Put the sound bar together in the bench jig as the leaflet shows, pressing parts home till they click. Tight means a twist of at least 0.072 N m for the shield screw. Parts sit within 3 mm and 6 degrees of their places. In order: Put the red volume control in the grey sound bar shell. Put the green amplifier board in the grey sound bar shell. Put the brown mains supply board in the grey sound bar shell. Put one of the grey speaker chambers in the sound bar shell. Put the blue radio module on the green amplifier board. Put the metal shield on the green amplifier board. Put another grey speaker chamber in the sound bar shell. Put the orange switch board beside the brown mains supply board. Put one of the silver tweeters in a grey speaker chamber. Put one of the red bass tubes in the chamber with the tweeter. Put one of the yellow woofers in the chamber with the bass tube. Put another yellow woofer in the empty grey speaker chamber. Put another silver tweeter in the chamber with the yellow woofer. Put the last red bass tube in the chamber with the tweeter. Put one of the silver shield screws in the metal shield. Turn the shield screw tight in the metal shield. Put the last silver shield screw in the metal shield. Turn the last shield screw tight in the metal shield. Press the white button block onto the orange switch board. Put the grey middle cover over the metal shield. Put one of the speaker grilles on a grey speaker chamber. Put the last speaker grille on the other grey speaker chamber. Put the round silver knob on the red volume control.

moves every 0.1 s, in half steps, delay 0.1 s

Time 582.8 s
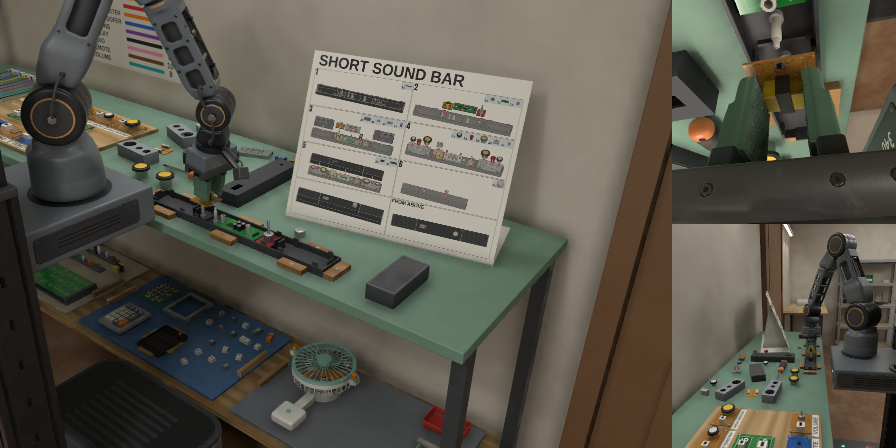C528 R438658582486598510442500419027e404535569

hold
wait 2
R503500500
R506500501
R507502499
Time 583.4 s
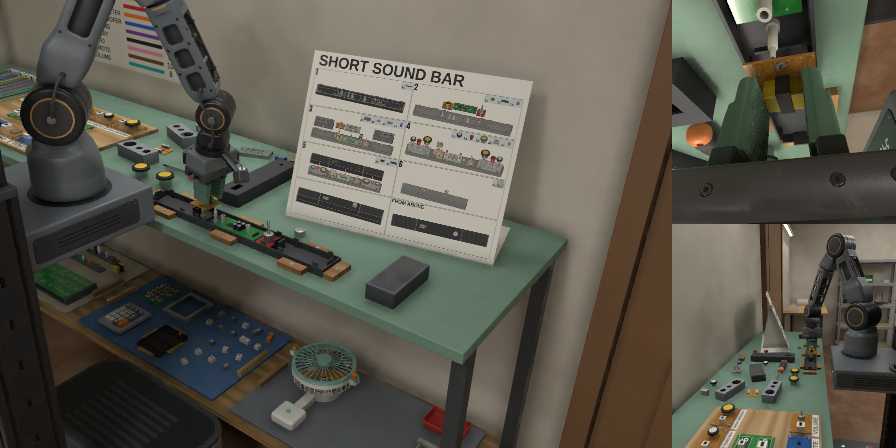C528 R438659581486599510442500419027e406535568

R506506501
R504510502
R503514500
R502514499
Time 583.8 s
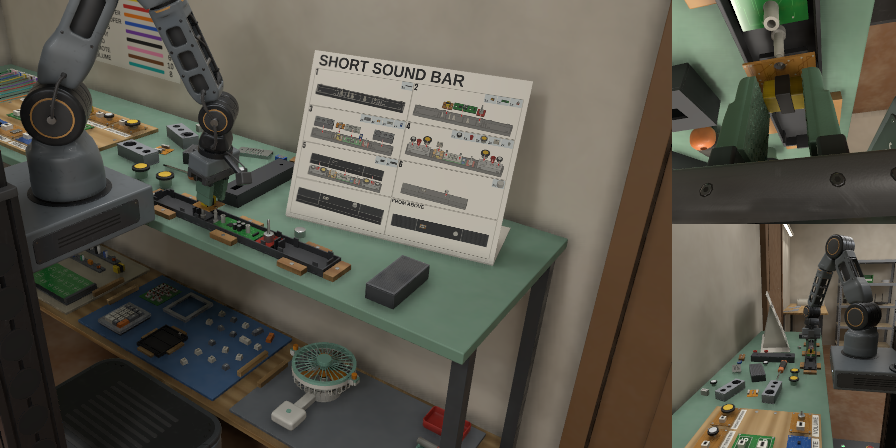C528 R439660581486599510442500419027e408536569

R500514500
R500510500
R500506500
R500502500
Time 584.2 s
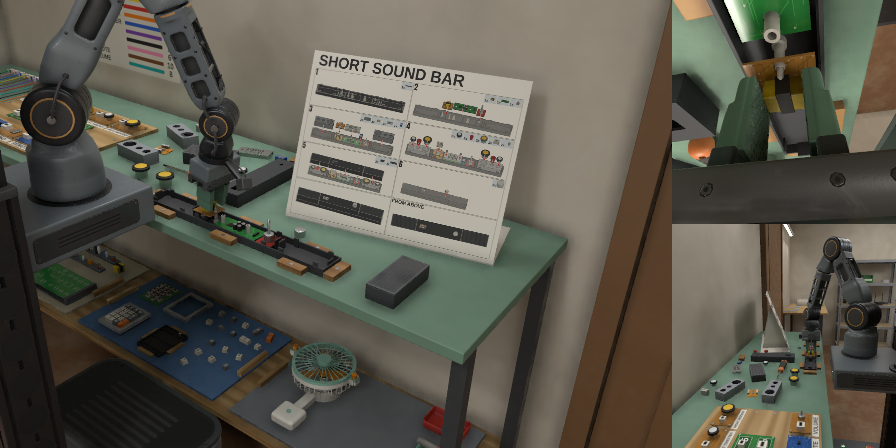C528 R440663581486599510442500419027e410538569

R500502500
hold
hold
R500500500
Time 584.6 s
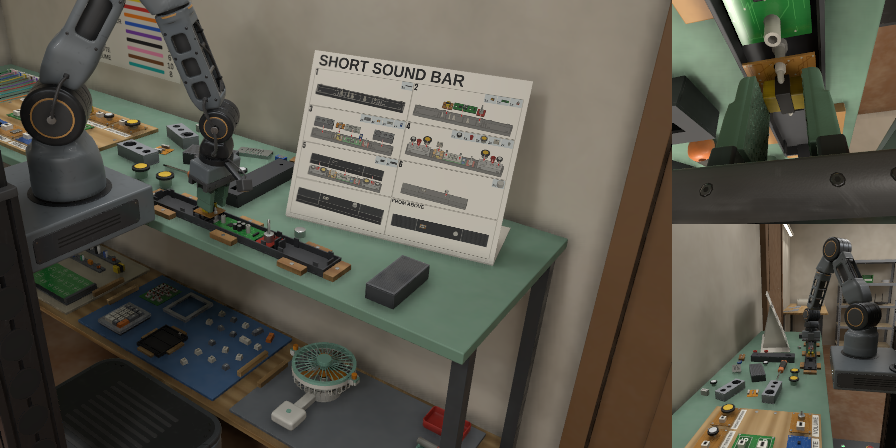C528 R440664581486599510442500419027e411538569

R500502500
R500506500
R500510500
R500512500
R500514500
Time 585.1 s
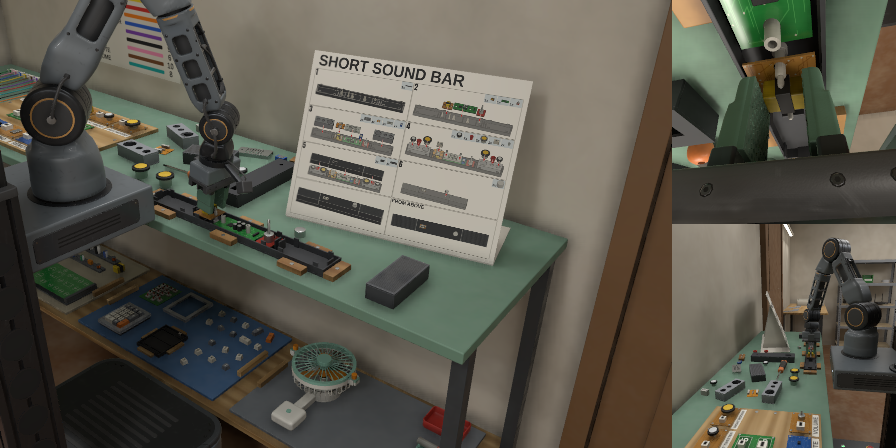C528 R440665581486599510442500419027e412539570

R500514500
R500512500
R500506500500500497500
R500508500
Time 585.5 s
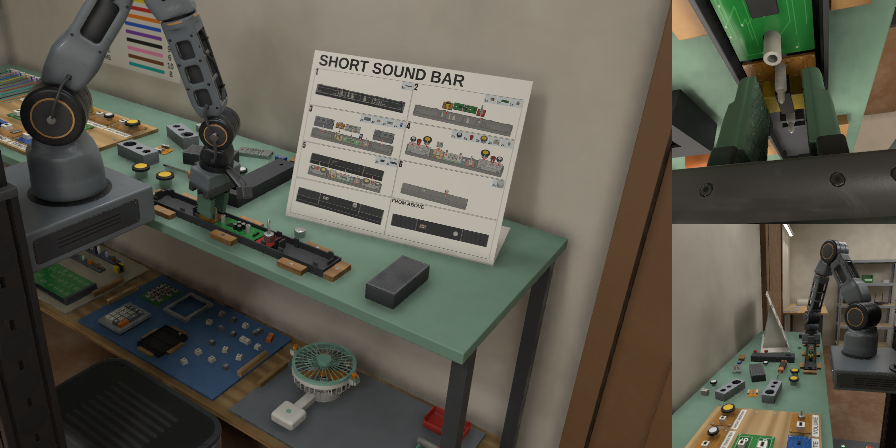C528 R440667581486599510442500419027e415540570

hold
hold
R500508500500500500510
R500508500500500500505
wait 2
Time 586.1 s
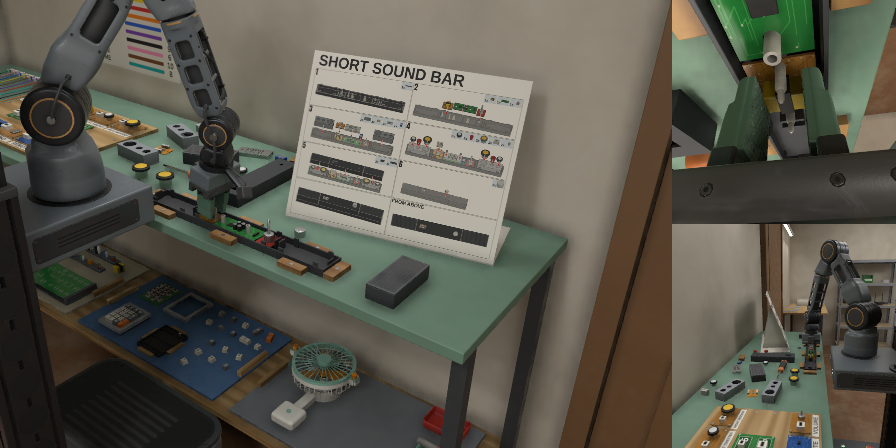C528 R440667581486599510442500419027e415540570

hold
hold
R500500500
R500496500
R500490500
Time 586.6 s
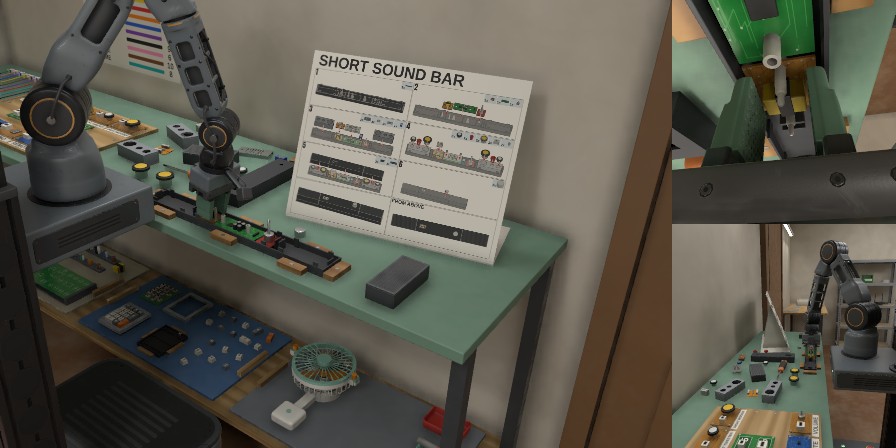C528 R440668581486599510442500419032e415540570

R500480500
R500476500
R500474500
R500478500
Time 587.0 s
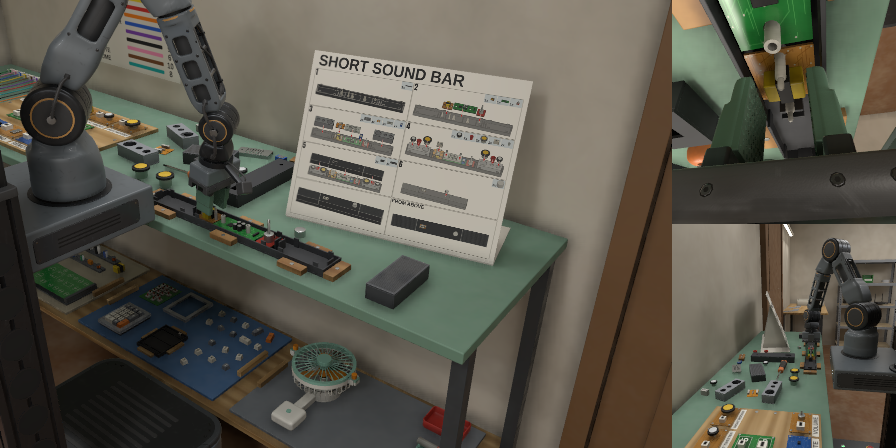C528 R440665581486599510442500419032e412538569

R500484500
R500492500
hold
hold
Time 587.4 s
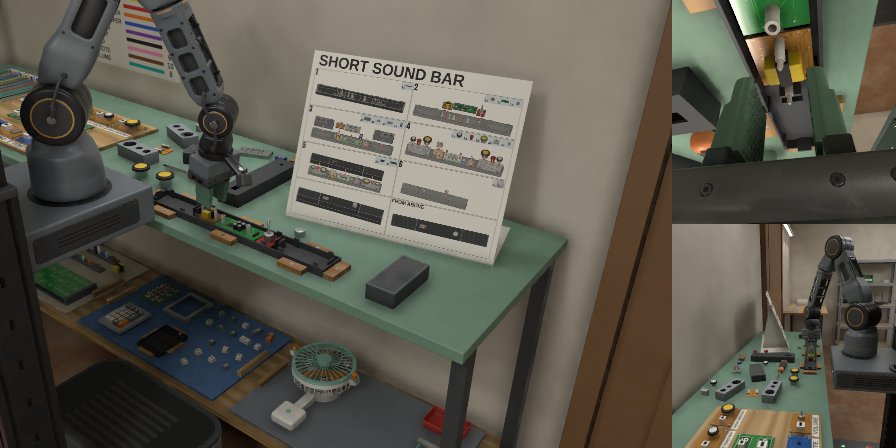C528 R440661581486599510442500419032e408536569

R496498511499500498500
R492496525499502498525
R485494545499504498500
R480492565499506498500
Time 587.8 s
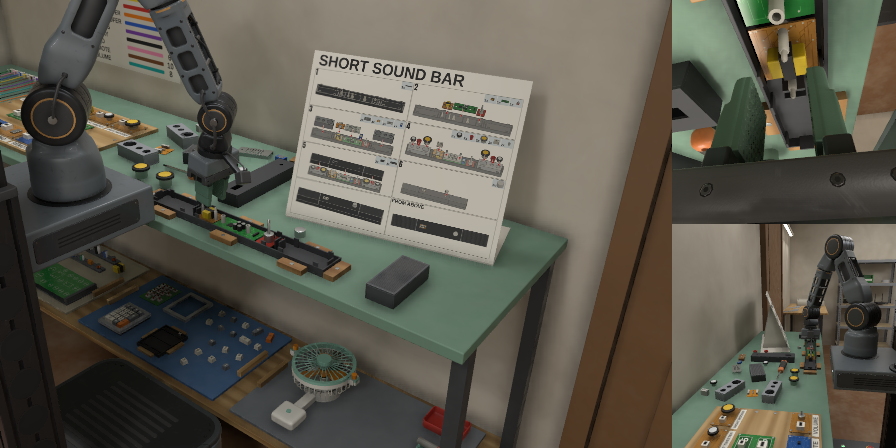C528 R439660584487599510441500419032e407536570

R474494582498506497500
R469496596498508497500
R469496602498508497500
R467498603499510498500
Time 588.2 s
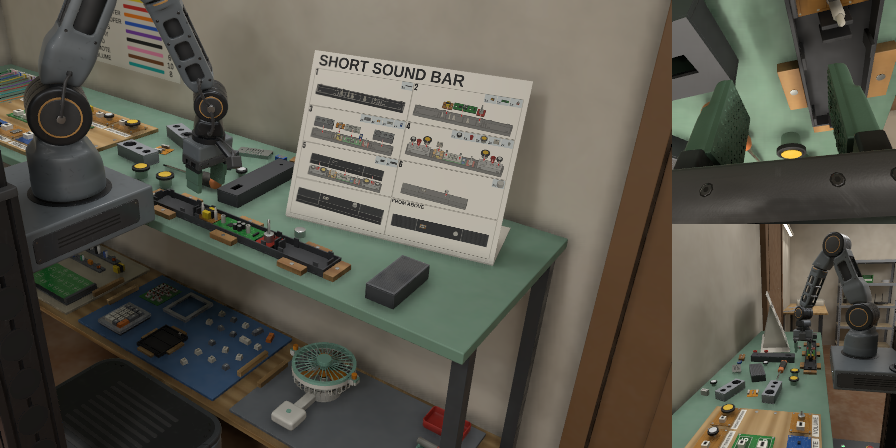C528 R434659598489599508438500421057e403535577

R467500603499510498500
R467500603498508497500
R467498603498508497500
R465498604500510497500
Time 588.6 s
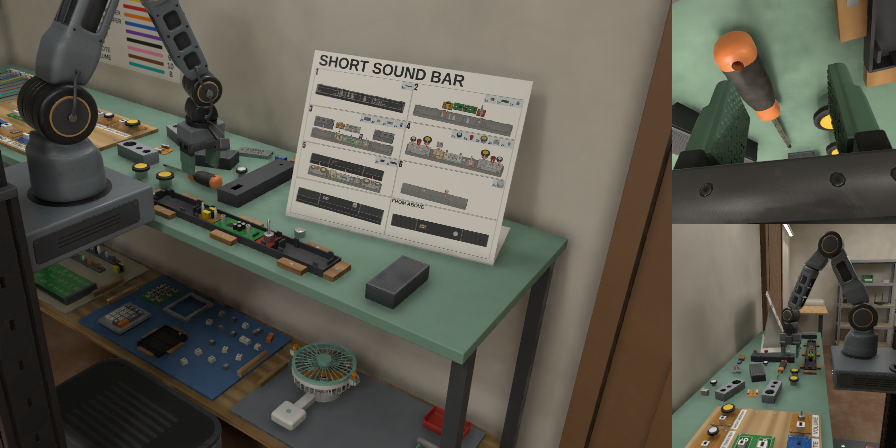C528 R427659620491599507433499426057e399537588

R467500603500510497500
R467500603498508497500
R468500605498508497500
R467500606498510497500
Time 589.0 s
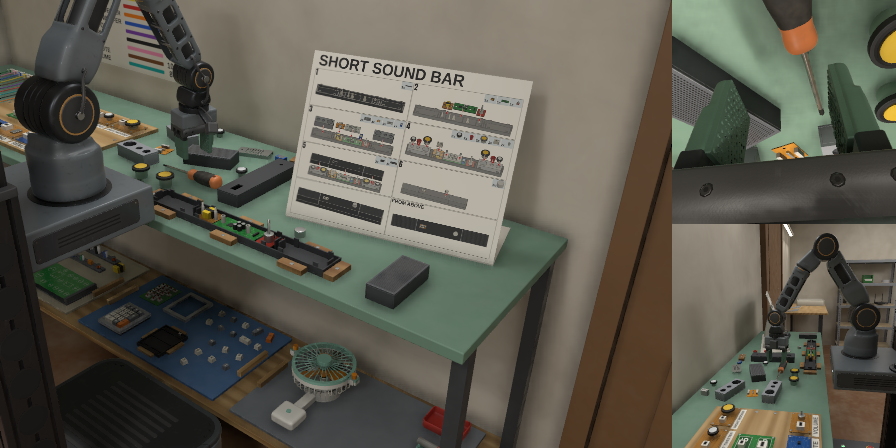C528 R418659644495600505428500431057e395540599

R467500603499510498500
R467500603499508498500
R467500603498508497500
R467502603498508497500
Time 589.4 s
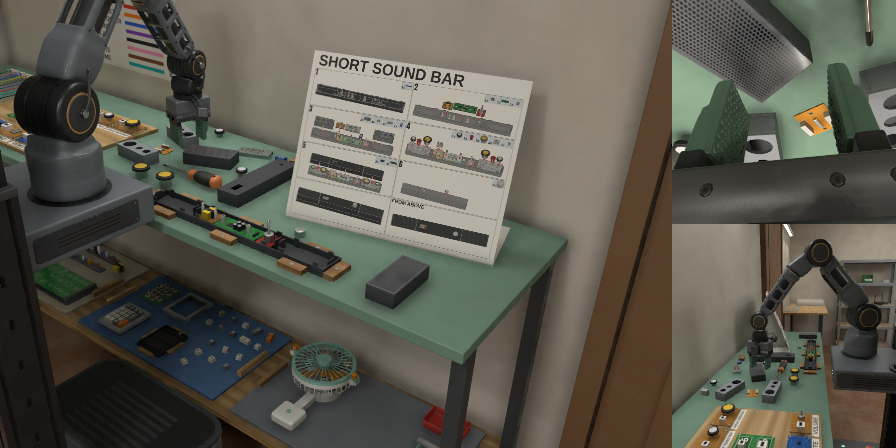C528 R411659667497600503423500436057e392547610

R467504603498508497500
R469504599499510498500
R471504589499508498500
R476506573499506498500
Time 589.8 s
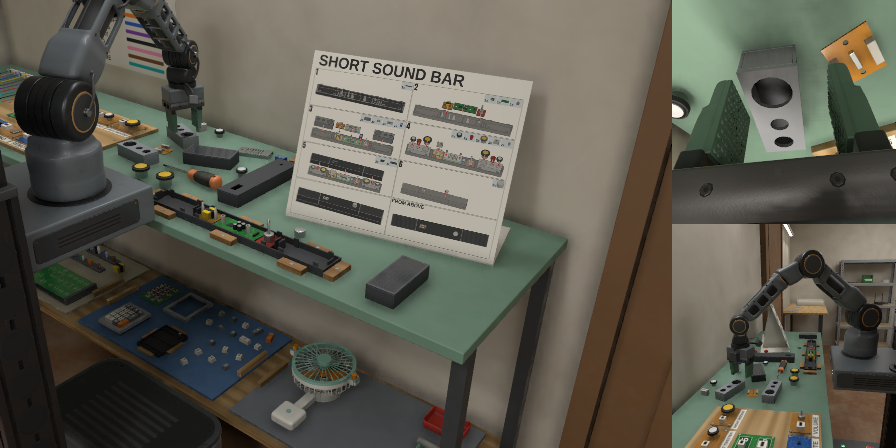C528 R404659686499600501420500440057e388558622

R483506552499504498500
R491506533
R497502515
hold
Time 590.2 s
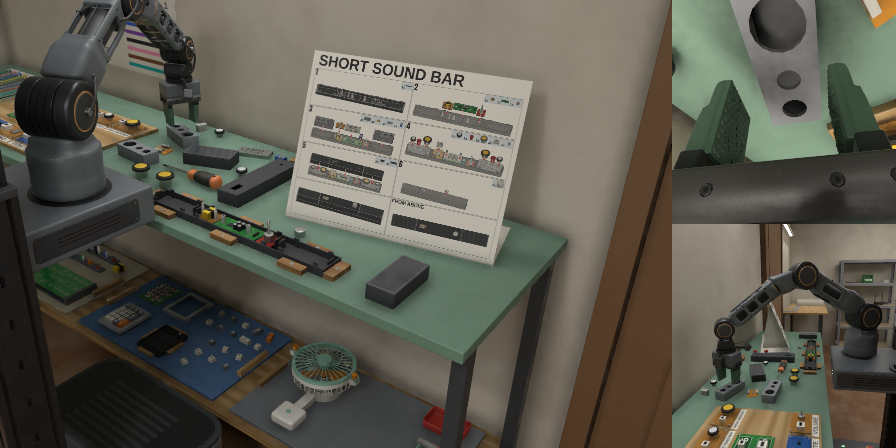C528 R399660700500600499418500443057e386567629

R500500500
hold
R500502500500502500500
R500504497
R501510494
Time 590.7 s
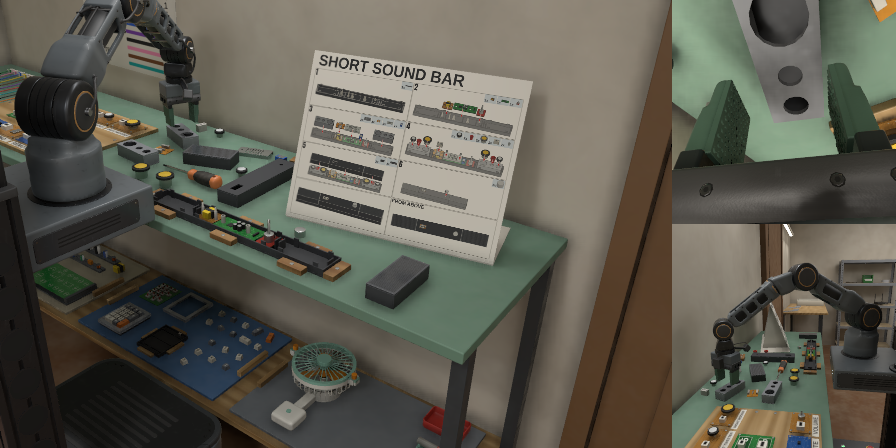C528 R399661701500600500417500444057e386568629

R501518492
R500526490
R499530493
R499528496
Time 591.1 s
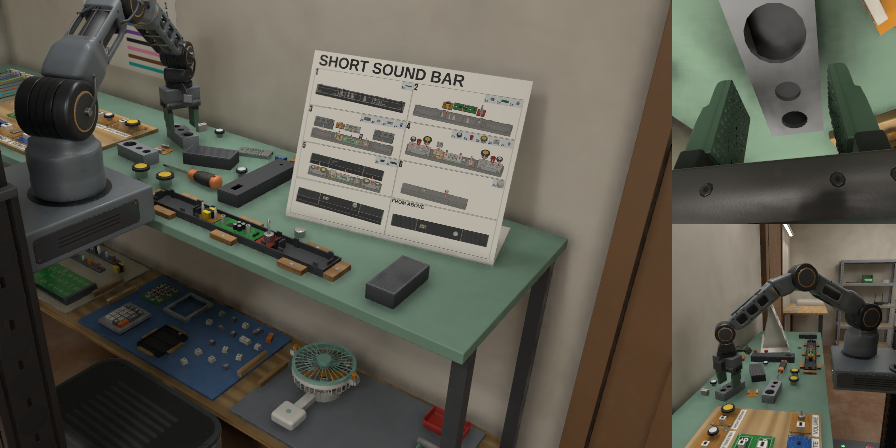C528 R399664700500600500417500444057e386568630

R500522497
R500512497
R500506500
hold
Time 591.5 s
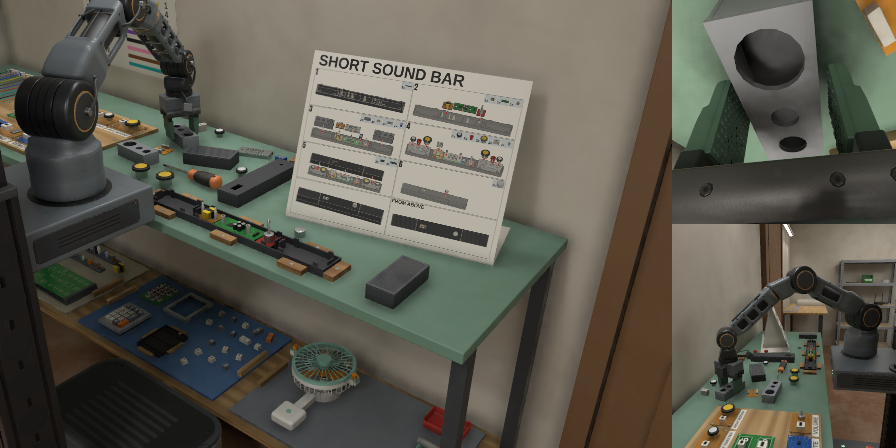C528 R399669699500600500417500444057e387570631

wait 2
R502498499500500500460
R502498499500500500460
R502500499500500500460
hold
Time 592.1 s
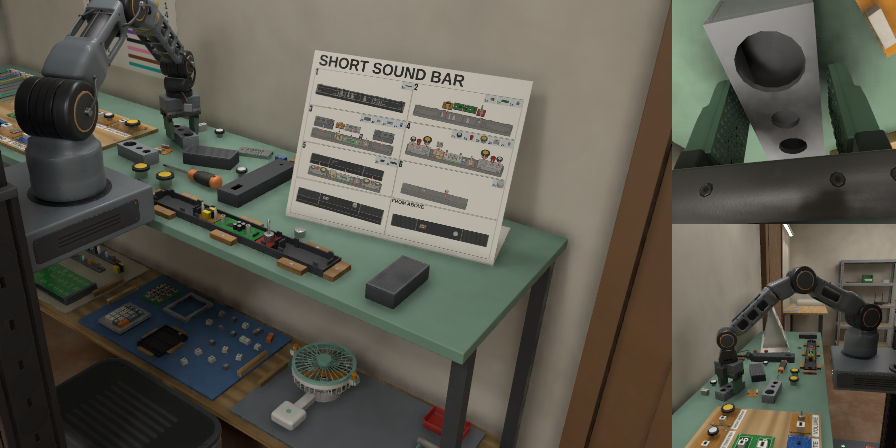C528 R399669699500600500417500444057e387570631

R500500500
hold
hold
R500500500500500500460
R500500500500500500460
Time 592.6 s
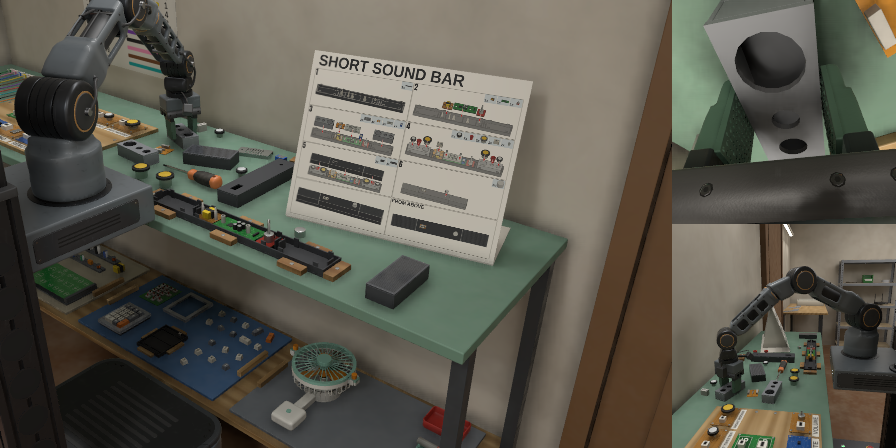C528 R399669699500600500417500444046e387570631

R500500500500500500490
R500500500500500500490
R500500500500500500490
R502496499
R503488498500498500500
R508476488500492500500
R516462475500484500500
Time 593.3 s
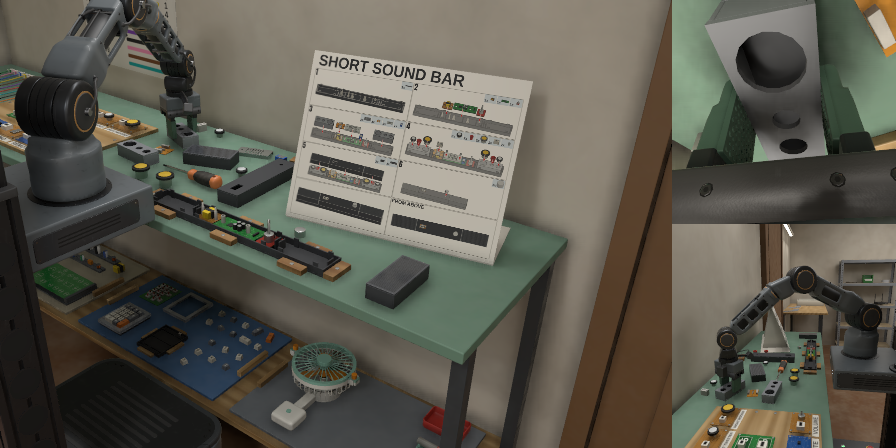C528 R399668699500600500417500444045e387570630

R526450459500472500500
R538444442500460500500
R547448427498452501500
R554456416498444501500
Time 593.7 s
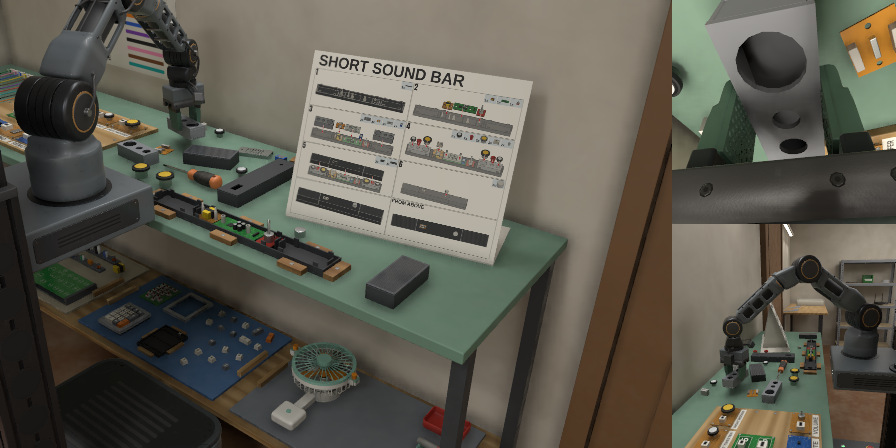C528 R405659690500600501430501428045e389559623

R556464412498440501500
R559470410498440501500
R560474409500438500500
R560478409500438500500
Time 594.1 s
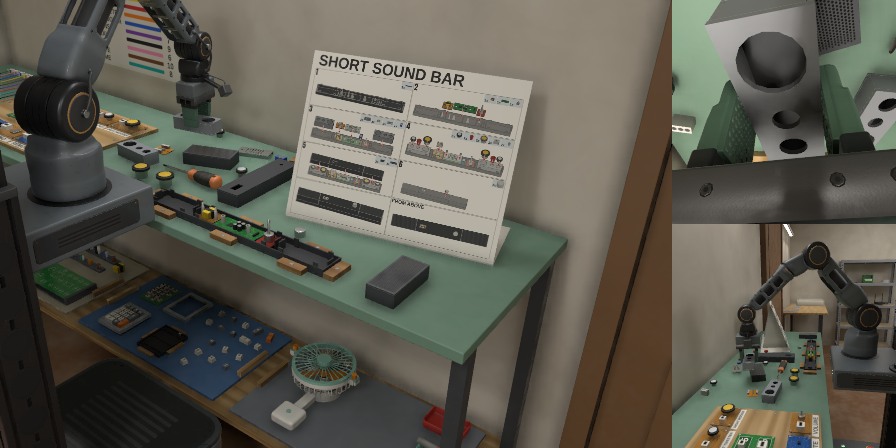C528 R417650672500600500466500406045e393547610

R561482406497436500500
R562484407497436500500
R562486407500436500500
R561488406500436500500
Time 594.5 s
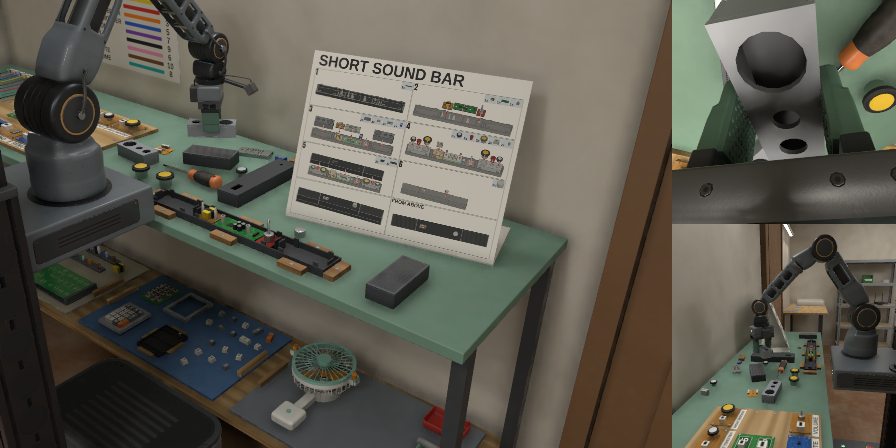C528 R430646652500600500513500401045e396540598

R561490406500436500500
R562492407500436500500
R563494406497438500500
R563496406497436500500
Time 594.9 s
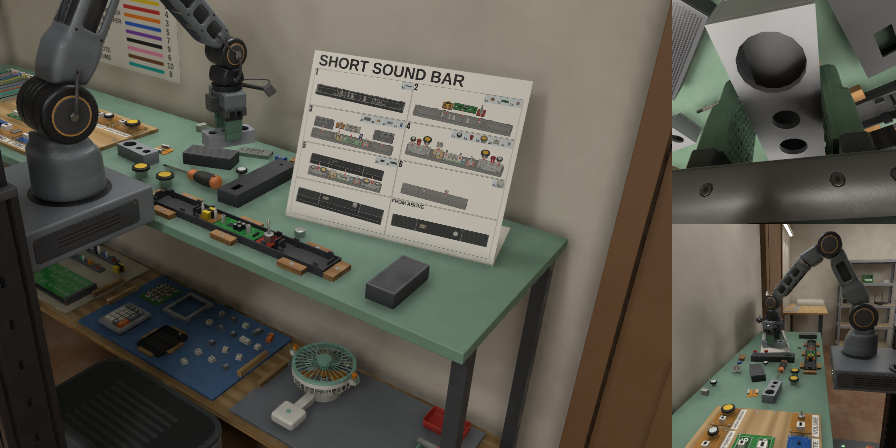C528 R441644635500600501552501415045e399537587

R562496407500436500500
R562498407500436500500
R563500406499436498500
R563502406499436498500
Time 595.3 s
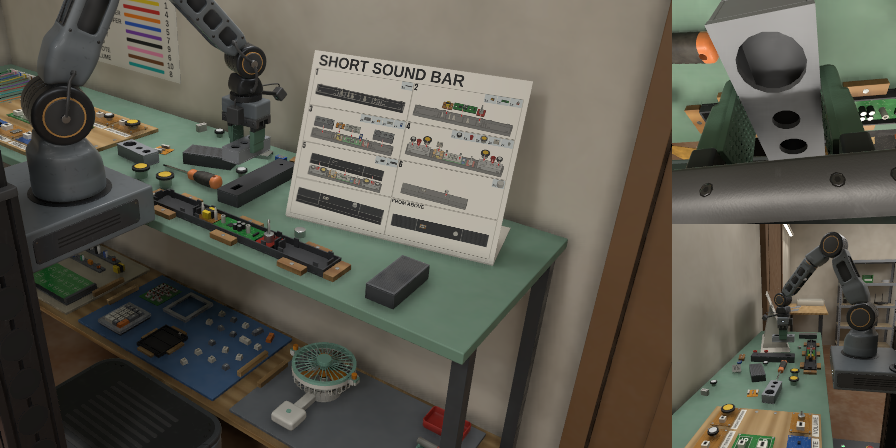C528 R456643612500600501588501453045e403536580

R562502405500436500500
R563504406500436500500
R563508406500436500500
R563512406499436498500
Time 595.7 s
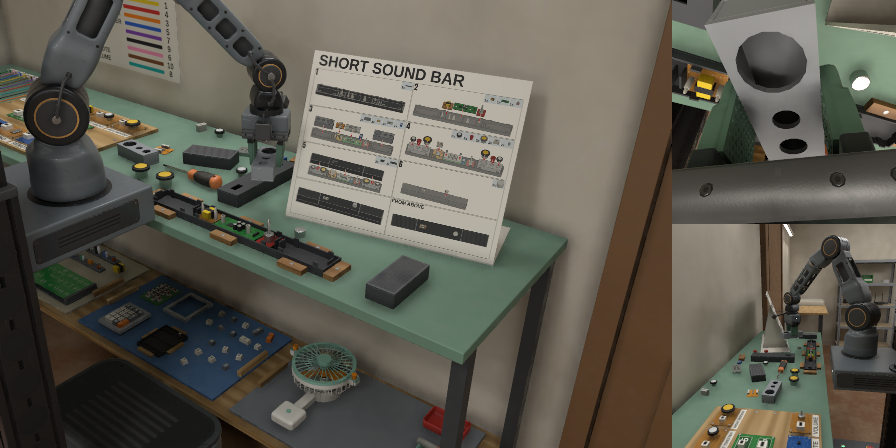C528 R468643594500600501600500493045e409537573

R563516406499436498500
R562520407500438500500
R561528410500440500500
R560536411499440498500
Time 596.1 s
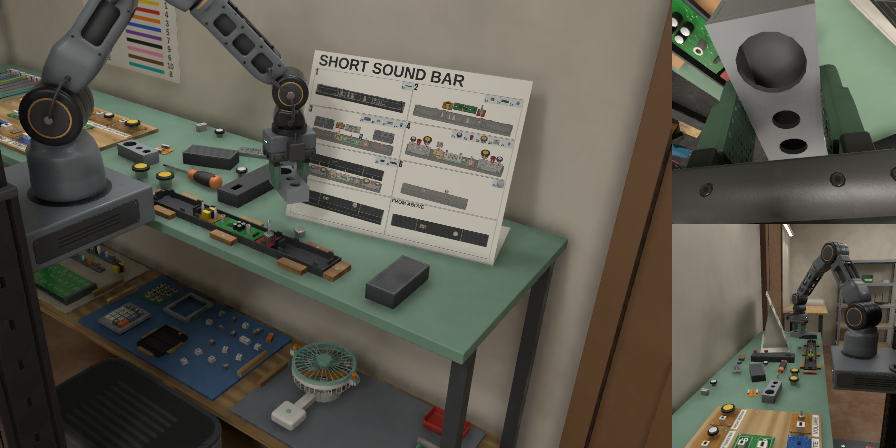C528 R483647572500600501590500545045e418542566

R553542422499446498500
R543546435500456500500
R531542452500468500500
R520532471499482498500
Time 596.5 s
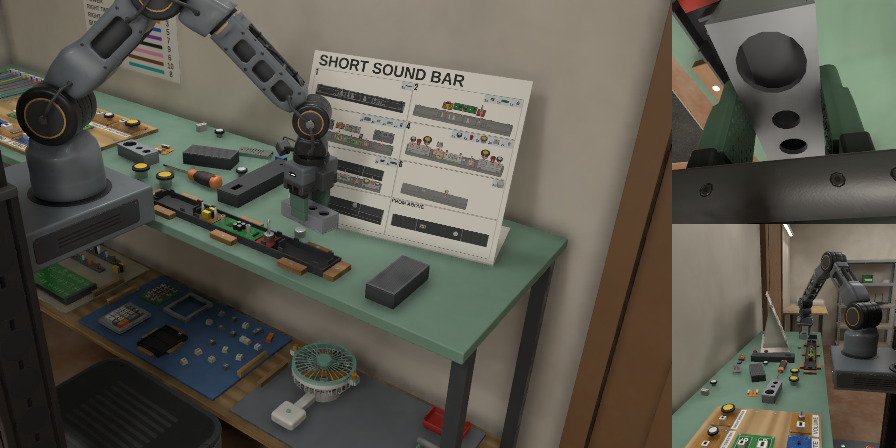C528 R494655556500600501566500575045e429551559

R510518487499492498500
R505508496500496500500
R503504498500498500500
R502502499
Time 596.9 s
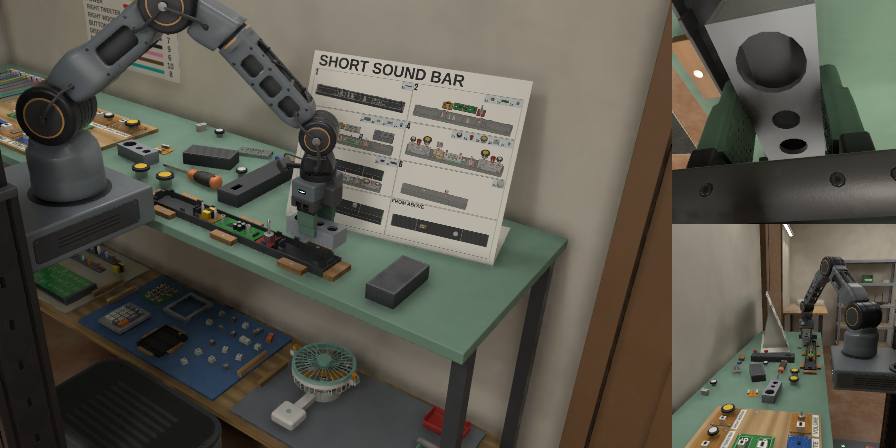C528 R496660552500600500558500581045e432555557

hold
hold
R498500497
R494502492
R489504486
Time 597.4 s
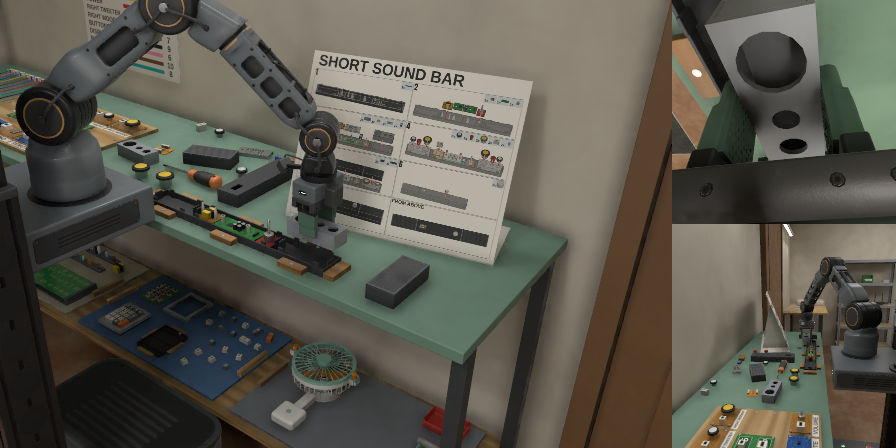C528 R496660551500600500558500581045e432555557

R485506481
R483508478
R483508478
R486506483
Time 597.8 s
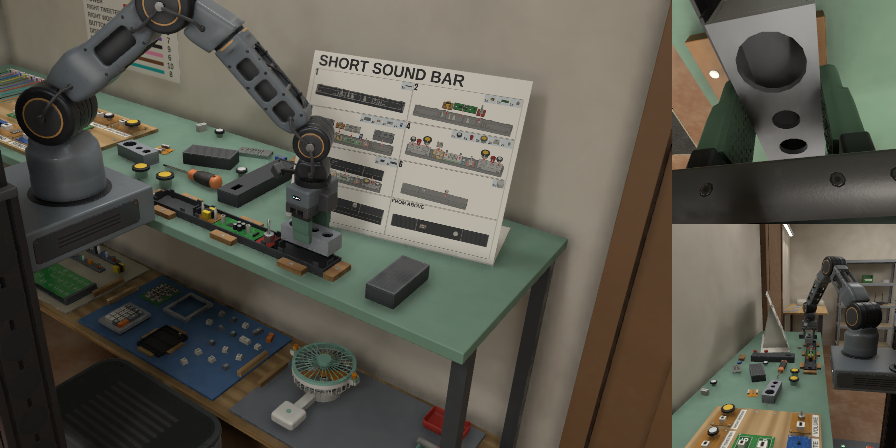C528 R494661548500600500558500581045e432554555

R491508489501500502500
R496508495
R499508498
R500506500
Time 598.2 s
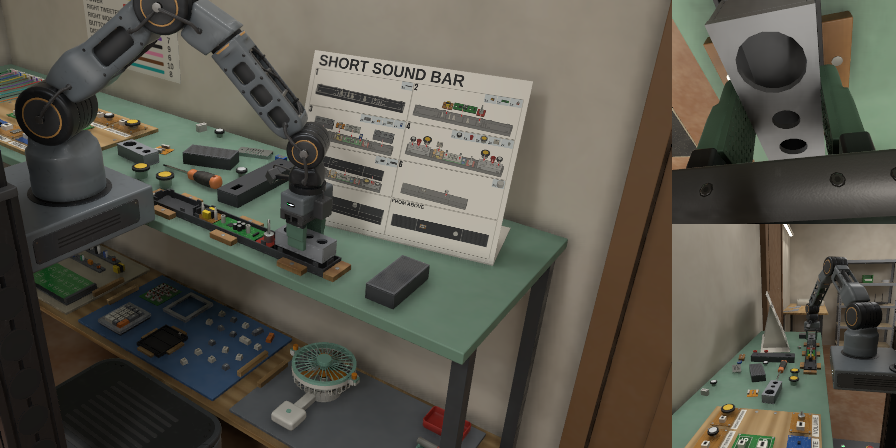C528 R492663545499600501558500581045e431554553

R500504500
hold
hold
R500502500
R500504500
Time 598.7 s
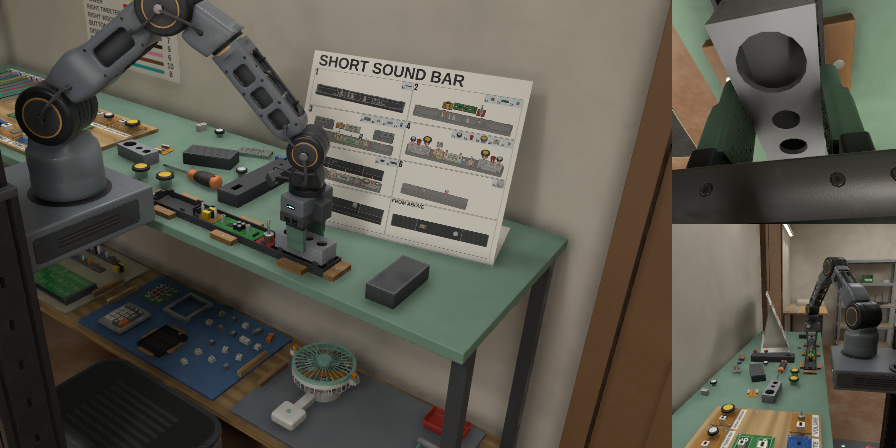C528 R491664545499600501558500581045e432555553

R500506500
R500508500
R500512500
R501514502
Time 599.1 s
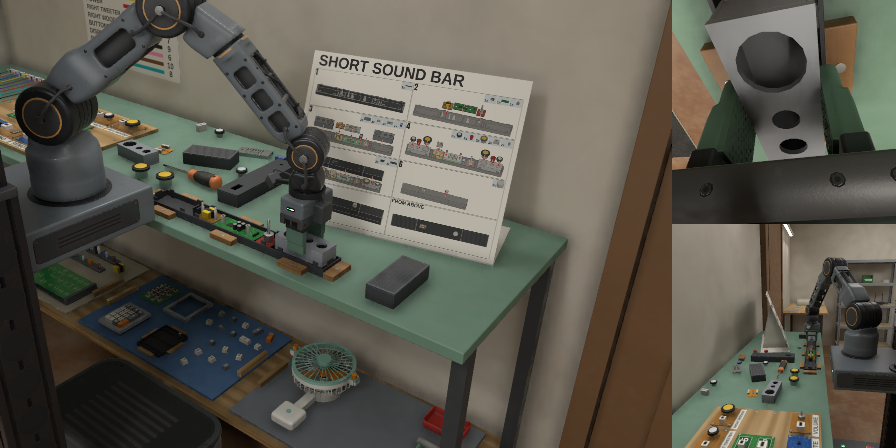C528 R491666545499600501558500581045e433556553

R500514500
R500512500
R500508500
R498506501
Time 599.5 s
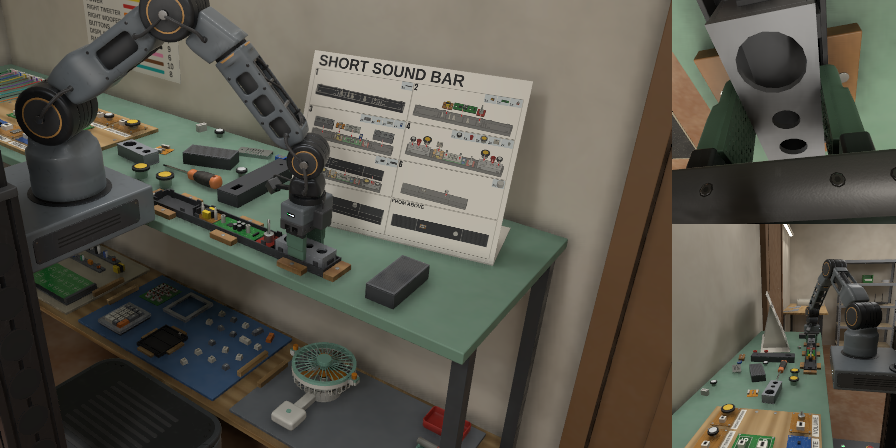C528 R492668545500600501558500581045e434557553

hold
hold
R498506501500500500511
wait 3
R500506500
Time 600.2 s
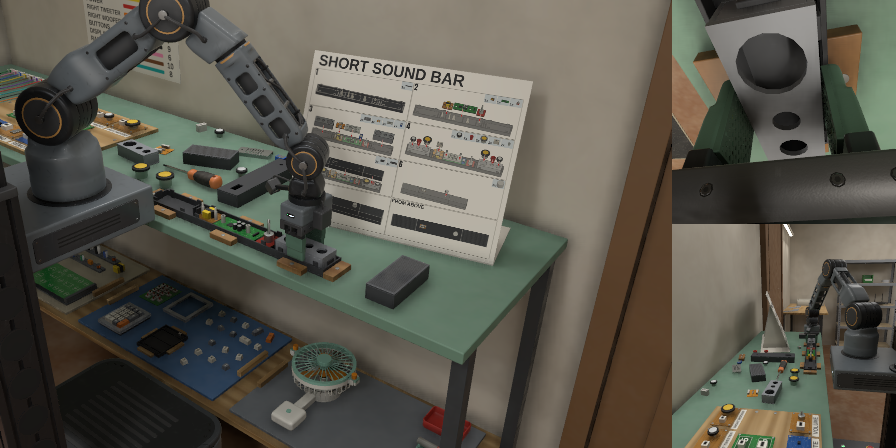C528 R491669545500600501558500581053e434557553

hold
R500500500
R500494500
R500486500
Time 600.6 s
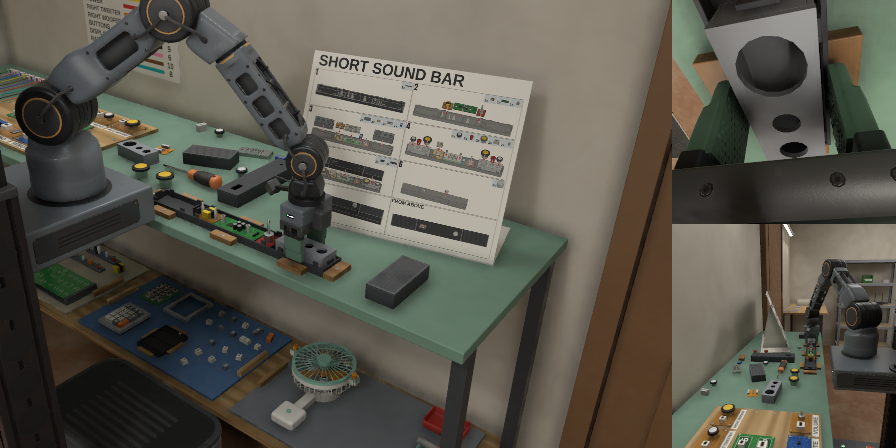C528 R491669545500600501558500581056e434557553

R500476500
R500472500
R500468500
R500474500
